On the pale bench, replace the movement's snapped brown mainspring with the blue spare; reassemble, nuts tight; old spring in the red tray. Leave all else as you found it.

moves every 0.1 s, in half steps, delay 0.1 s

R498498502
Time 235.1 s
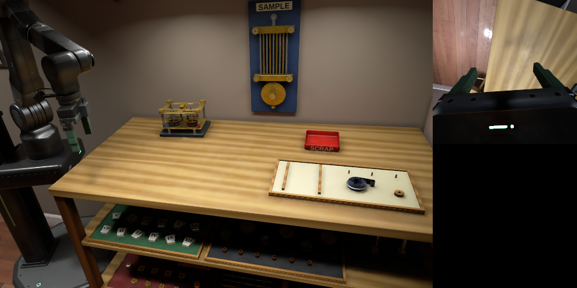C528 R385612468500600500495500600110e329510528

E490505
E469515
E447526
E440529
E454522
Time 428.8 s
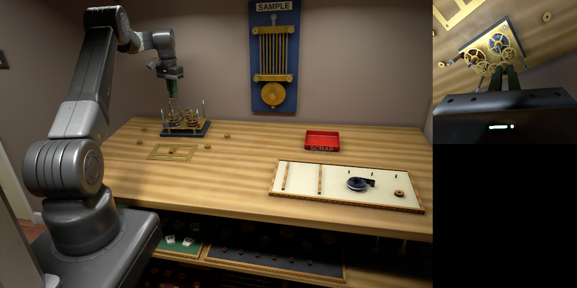C528 R440614564500600500420500560010e418528477

R390502468
R388524470
R396544471
R412564477
R429578480
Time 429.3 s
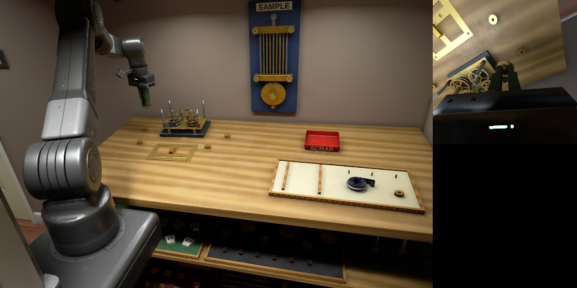C528 R412623557501600500420500560010e404523474

R452590486
R469594489
R486584494
R496566496
R500542497
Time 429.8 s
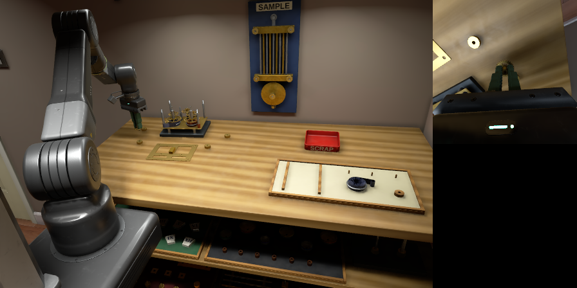C528 R404646555500600500420500560010e399533479

R500526497
R501514496
R503506497
R501506499
hold
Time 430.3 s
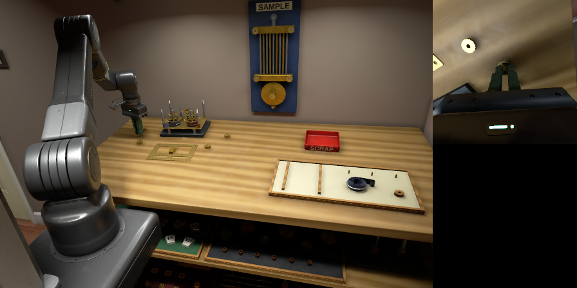C528 R404649555500600500420500560010e399535480

hold
R501498499
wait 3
R500498497500500500510
hold
hold
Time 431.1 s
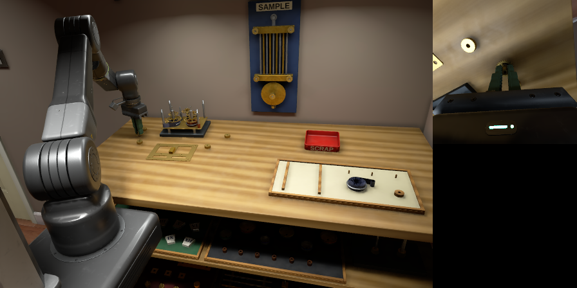C528 R404649555500600500420500560010e399535480

hold
hold
hold
R503492497
R503482497
R506458497
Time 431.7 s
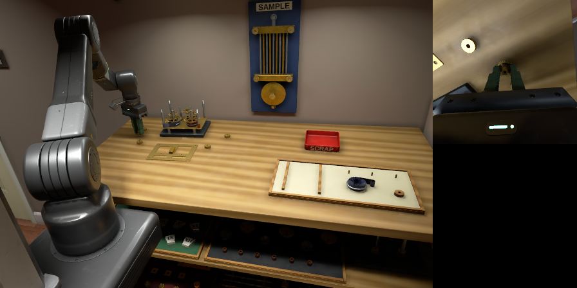C528 R404648555500600500420500560020e399534480

R510436499
R524412504
R542400509
R566402513
R588416517
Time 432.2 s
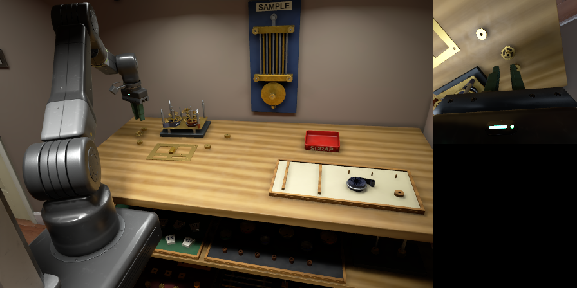C528 R411628556500600500420500560020e405524474

R606436522
R614456525
R617476528
R616492526
R600506522
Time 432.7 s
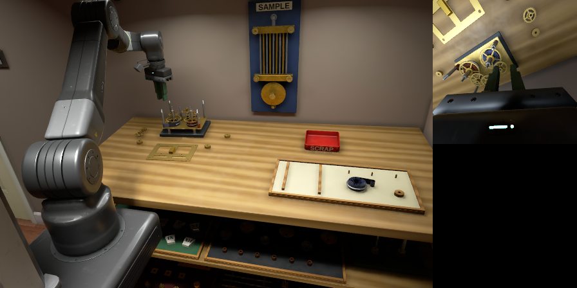C528 R440615563500600500420500560020e420530478

R581514516
R555518510
R533518504
R514512503
R506506500
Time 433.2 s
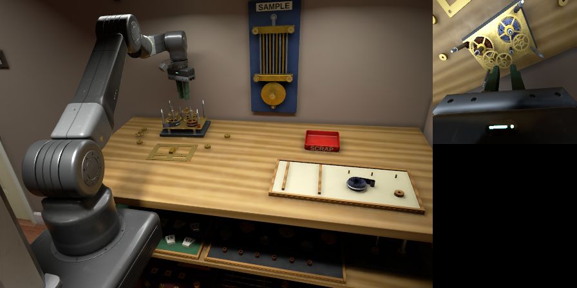C528 R456620567500600500420500560020e427538482

R501502499
hold
hold
hold
R500506497
R500518497
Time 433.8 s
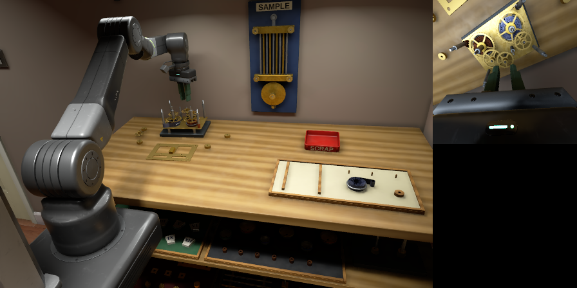C528 R457620567500600500420500560020e427538482

R500534497
R500544497
R500540497
R499528499
R499514499
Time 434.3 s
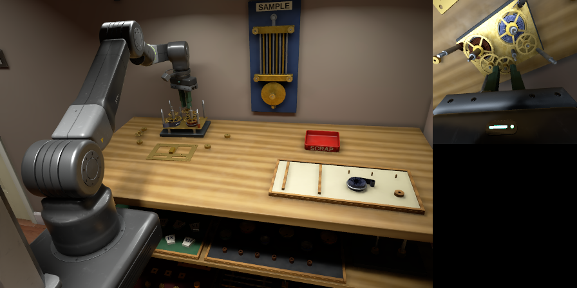C528 R457630567500600500420500560020e428542484

R500508497
hold
hold
hold
R499498499500500500480
hold
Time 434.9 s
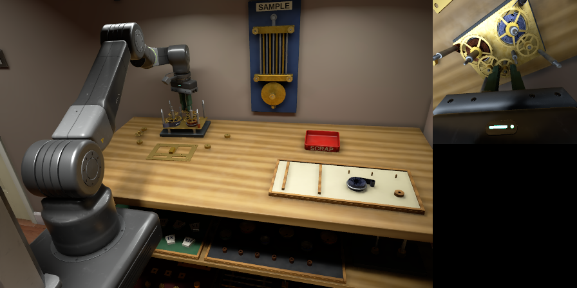C528 R456632567500600500420500560020e428543484

hold
hold
hold
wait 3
R500490497
R500480497
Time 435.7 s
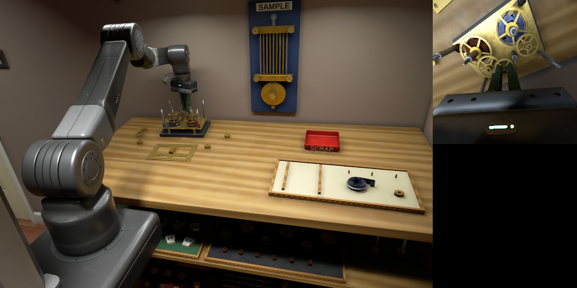C528 R456632567500600500420500560010e428542484

R500472497
R500468497
R500464497
R500458497
R501450496
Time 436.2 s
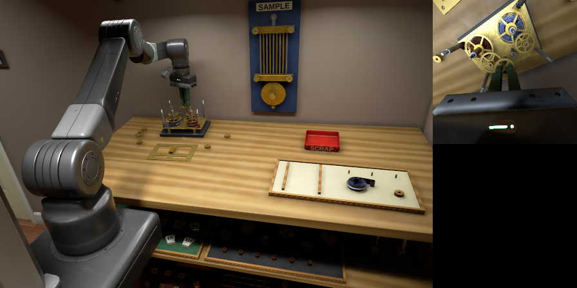C528 R456624567500600500420500560010e427539482

R507446490
R520452469
R536462448
R551472427
R563484410
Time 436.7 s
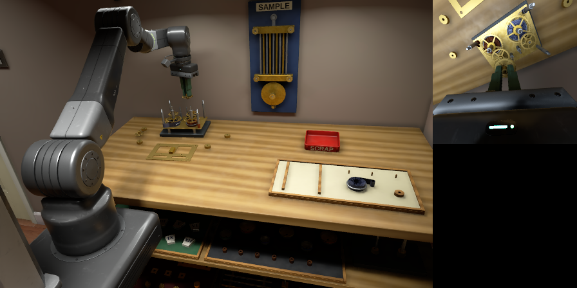C528 R462612560500600500420500560010e431526474

R568498401
R570512400
R567530406
R563546413
R553564425
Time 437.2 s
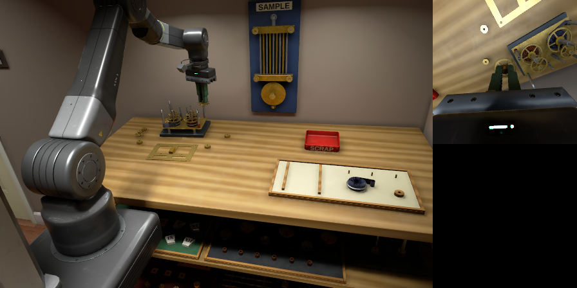C528 R480616534500600500420500560010e440514462

R541578439
R527590456
R519594470
R510584485
R504566493
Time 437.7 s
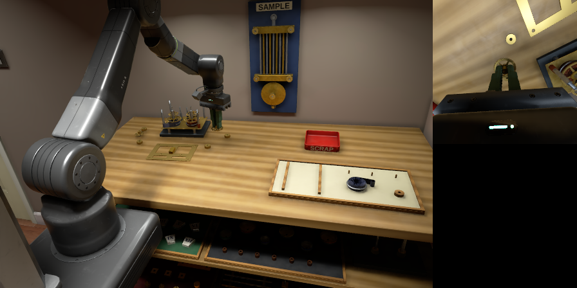C528 R489639522500600500420500560010e447521466

R500542497
R497526497
R499514499
R499508499
hold
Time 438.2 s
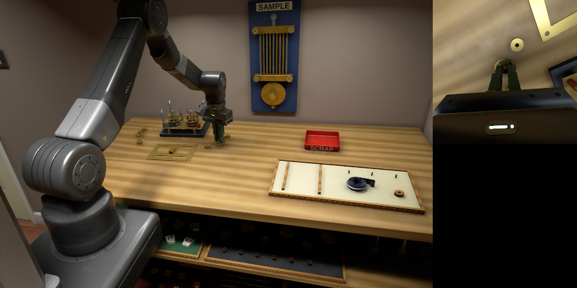C528 R490648522500600500420500560010e449525468

hold
hold
hold
R497500500
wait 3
R499500499500500500510
hold
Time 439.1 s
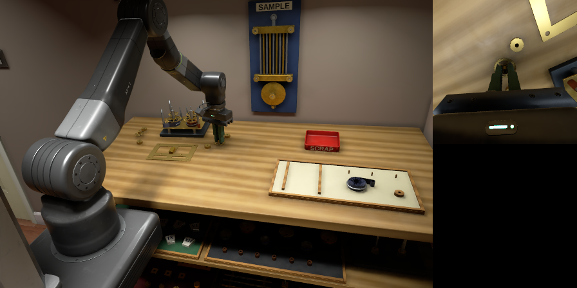C528 R489649522500600500420500560010e449525468

hold
hold
hold
hold
R499488499
R499476499
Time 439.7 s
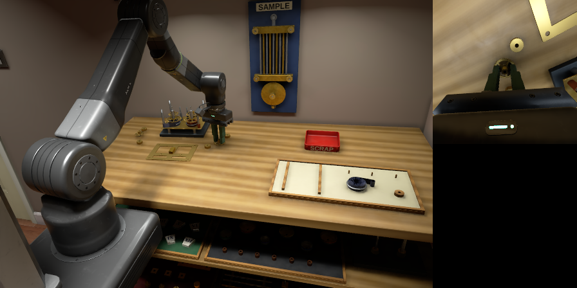C528 R489648522500600500420500560020e448525468

R497456500
R493440504
R487418515
R480406528
R467404546
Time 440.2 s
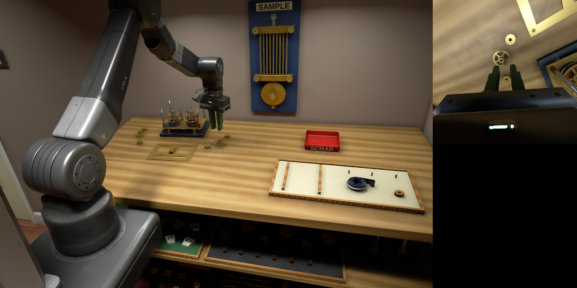C528 R487630525500600500420500560020e444517463

R456414563
R444434580
R439452589
R436474592
R439492589
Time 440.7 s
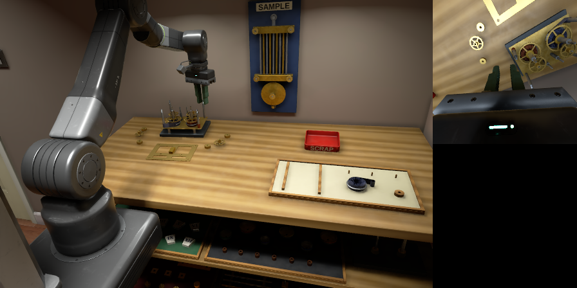C528 R473614547500600500420501560020e435521469

R446508576
R457514559
R473516538
R484516521
R491512508
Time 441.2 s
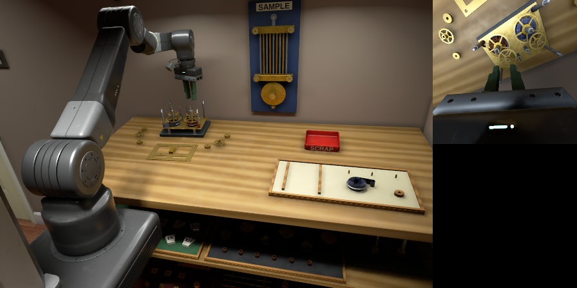C528 R463618561500600499420501560020e430533478

R497506503
hold
hold
R500500497
hold
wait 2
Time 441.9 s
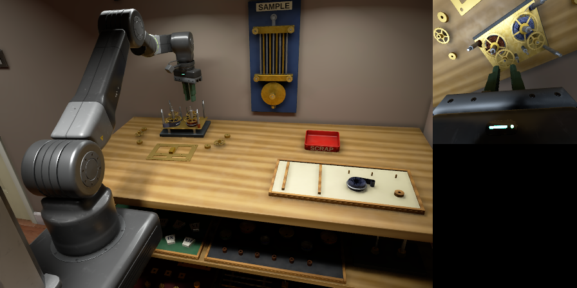C528 R462619562500600500420500560020e430533479

R500498497
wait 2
R501508496
R501522496
R501540499
R500552500
R499548499
R500536497
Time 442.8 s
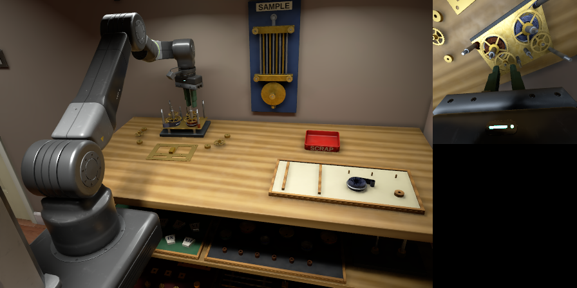C528 R463629562500600500420500560020e431538481

R500520497
R500510497
hold
hold
hold
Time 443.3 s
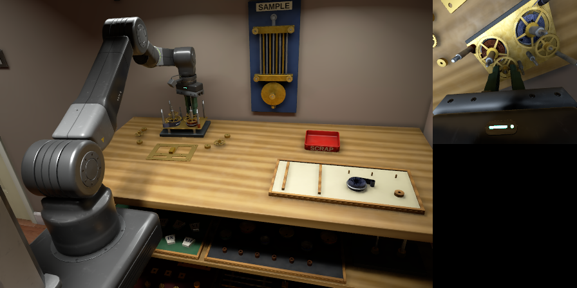C528 R462633562500600500420500560020e431539482

R499498499500500500480
hold
hold
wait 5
R500490497
R500480497
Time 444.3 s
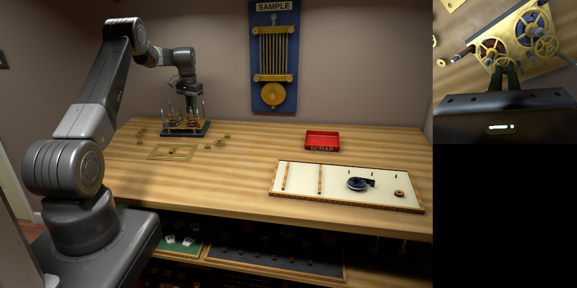C528 R462633562500600500420500560010e431539482

R500470497
R501464499
R501458499
R500454497
R501442496
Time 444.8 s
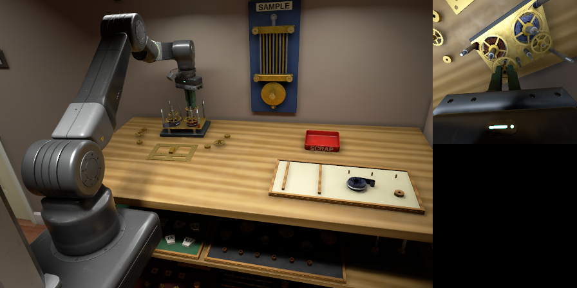C528 R463624562500600500420500560010e431535480

R506434492
R527444473
R551466455
R572492437
R587512426
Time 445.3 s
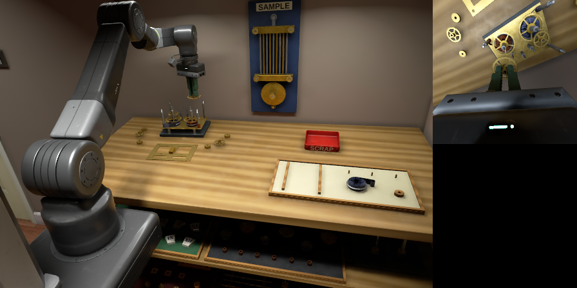C528 R470612555500600500420500560010e435525473

R594530421
R592544420
R588558424
R581568428
R570580440
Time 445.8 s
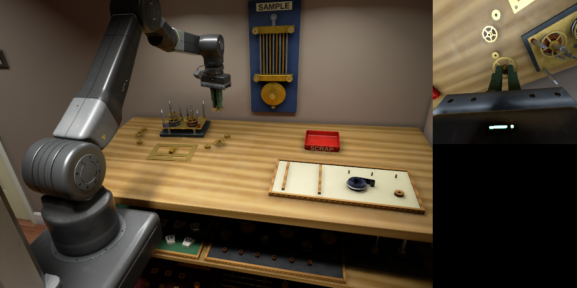C528 R495624535500600500420500560010e449523466

R555584451
R536582468
R517570483
R504550493
R500530497
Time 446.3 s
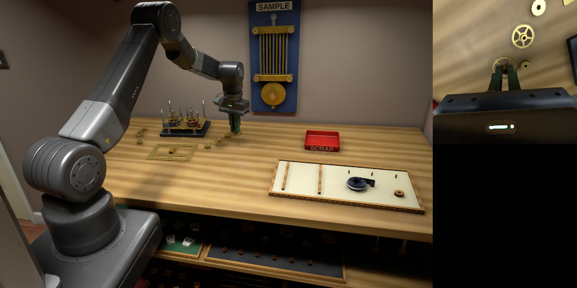C528 R506645526500600500420500560010e457532469

R499516499
R497508500
hold
hold
hold
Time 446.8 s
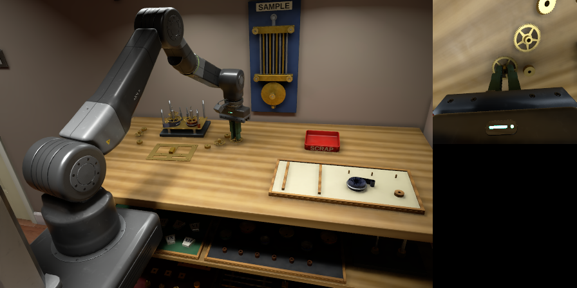C528 R506648526500600500420500560010e457533470

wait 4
R496498499500500500510
hold
R499498499
hold
hold
hold
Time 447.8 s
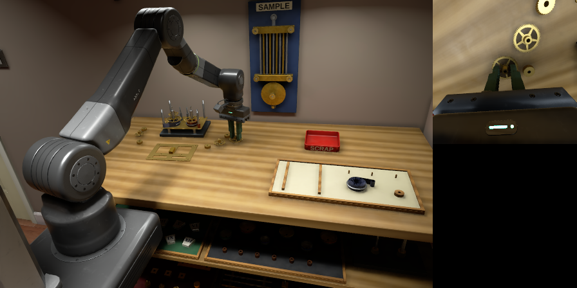C528 R506648526500600500420500560020e457533470

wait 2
R499490499
R497478500
R491460503
R483444506500496500500
R467428515501492499500
R450420527500488500500
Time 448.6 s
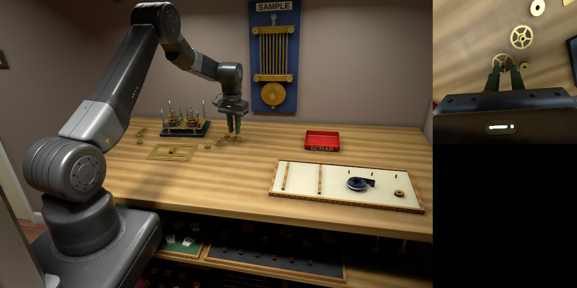C528 R503639527500600500419500558020e453527467

R432420539500484500500
R422428546500482500500
R412438550500482500500
R409448553500482500500
R408460555500484500500
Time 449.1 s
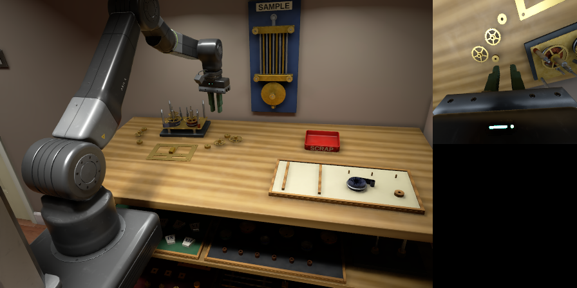C528 R484620539501600500411501545020e440520467

R411474552500486500500
R423490545
R440504534501496501500
R462512521
R479516510
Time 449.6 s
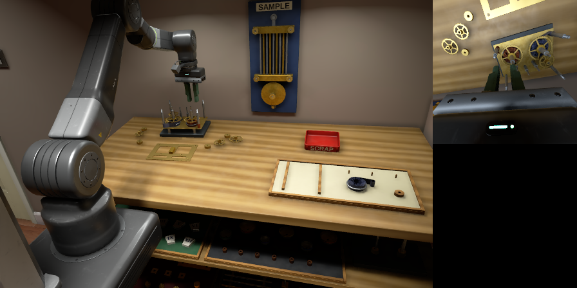C528 R464617551501600500407500537020e430523472

R493514504
R497508500
hold
hold
hold
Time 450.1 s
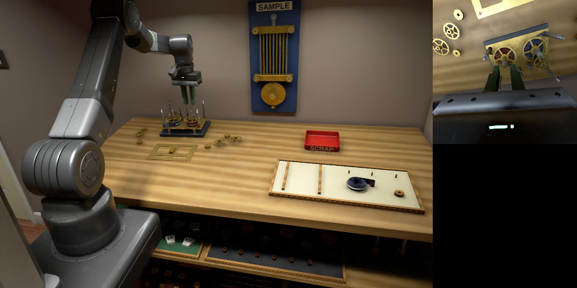C528 R462619552500600501407500537020e430524473

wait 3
R501500499
hold
hold
R500498497
hold
hold
R500508497
R500520497
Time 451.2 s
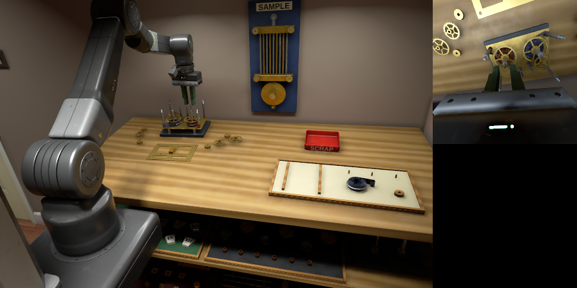C528 R462620552500600501407500537020e430524473

R500540497
R499550499
R499548499
R500534500
R500520497
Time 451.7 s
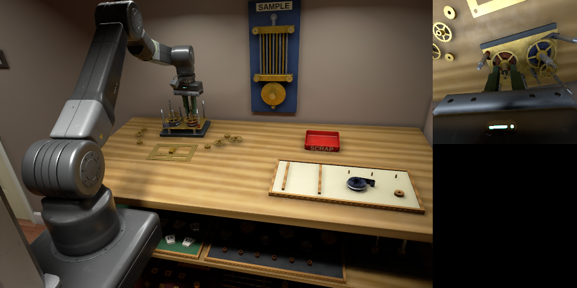C528 R462632552500600500407500537020e431529476

R500508497500500500500
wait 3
R500498497500500500480
hold
hold
R500498500
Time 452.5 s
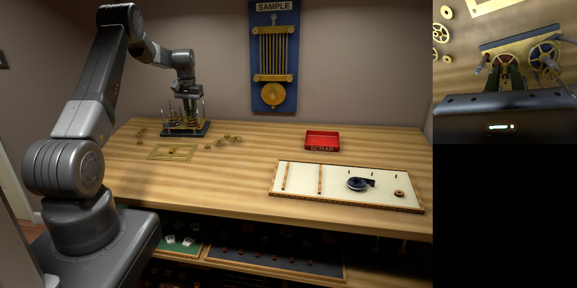C528 R462633552500600500407500537013e431530477

hold
hold
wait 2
R500490497
R500482497
R500472497
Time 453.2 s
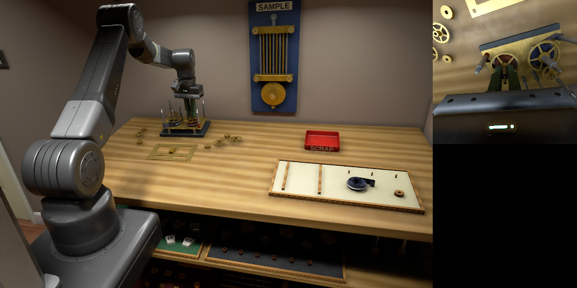C528 R462632552500600500407500537011e431529476

R499464499
R499452499
R500444497
R500436497
R500432497
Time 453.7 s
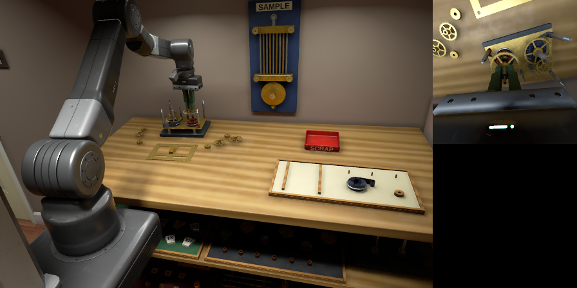C528 R462621552500600500407500537011e430523473

R499442499
R499460499
R499478499
R501488499
R500494497
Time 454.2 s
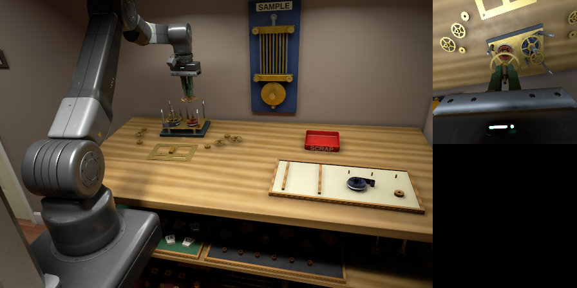C528 R462610552500600500407500537011e430520470

hold
hold
hold
B500497496
B501489483
B503477466
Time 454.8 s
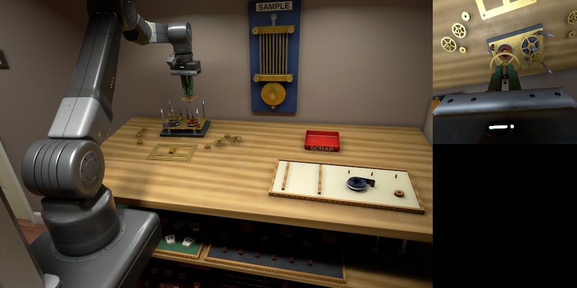C528 R464609552501600500408500538011e433520470

B504466450
B504459440
B504456435
B504457435
B504461441
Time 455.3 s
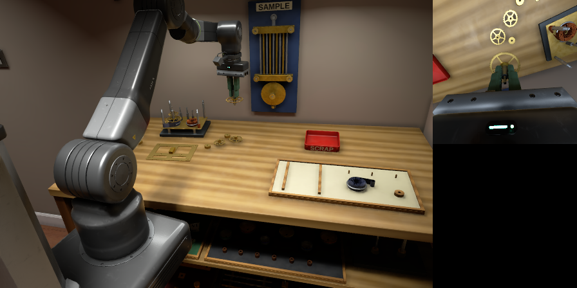C528 R519609532500600500417500556011e475520457

B503468452
B502479468
B501491485
hold
hold
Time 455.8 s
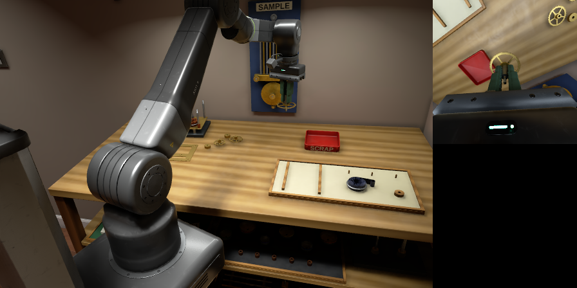C528 R551609514500600500425500566011e493520448

hold
hold
hold
hold
hold
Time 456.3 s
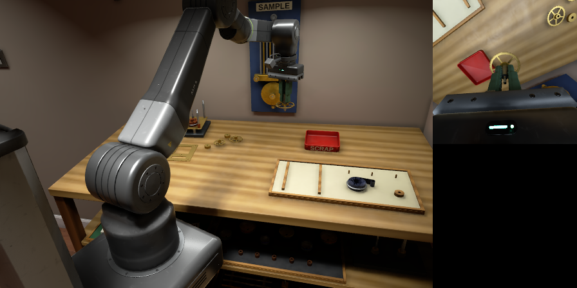C528 R550609515500600500425500566011e492520448

R500498496
R503498493
R511496481
R520496468
R533498449500504500500
R545500431500508500500
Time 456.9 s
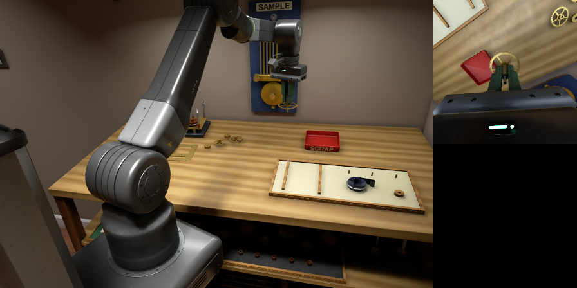C528 R554609510500600500425500566011e495518445

R557498414500514500500
R565498403500518500500
R570500396500524500500
R572500393500528500500
R572504393500530500500
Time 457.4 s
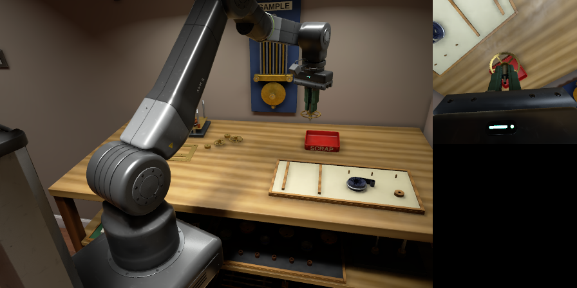C528 R571610486500600501437500578011e504513433

R572506393498528499500
R572506393498528499500
R571508394500530500500
R573512395500530500500
R571516394498528499500
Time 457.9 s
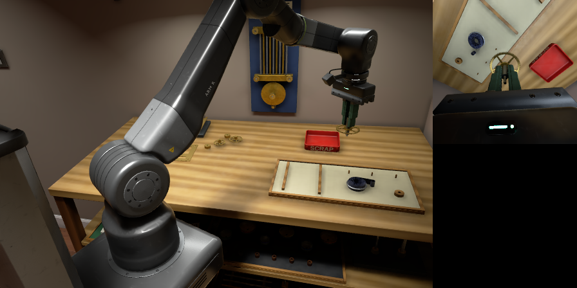C528 R591612457499600501461499592011e516514420

R570522396498526499500
R566524401501522498500
R558532413501514498500
R548534428498508499500
R532536449498504499500
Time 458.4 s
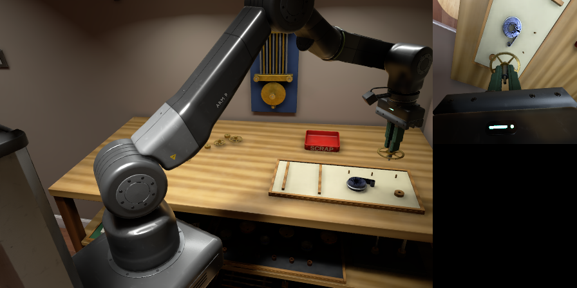C528 R609620431500600500479499598011e528522410

R519534469
R507524486
R501516494
hold
R496502498
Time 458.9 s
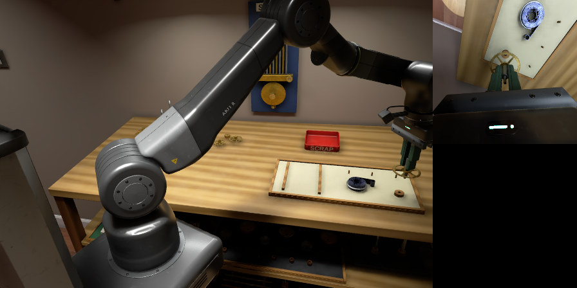C528 R613627425500600500480500598011e532526409

hold
hold
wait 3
R495496502
hold
hold
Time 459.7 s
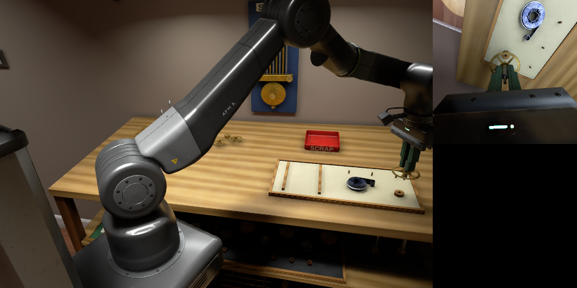C528 R613627425500600500480500598011e532526409

hold
R496506500
R495514502
R495518502
R497518501
R498514499
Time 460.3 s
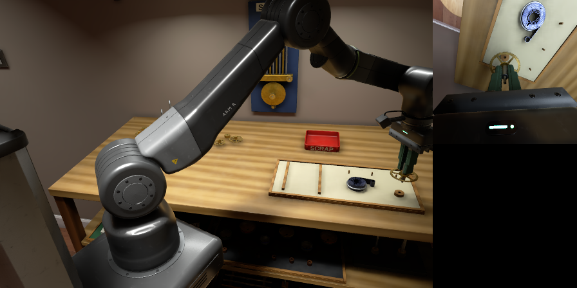C528 R612631425500600500480500598011e533527410

R496508498
R496502498
hold
hold
R497500501
R497504501
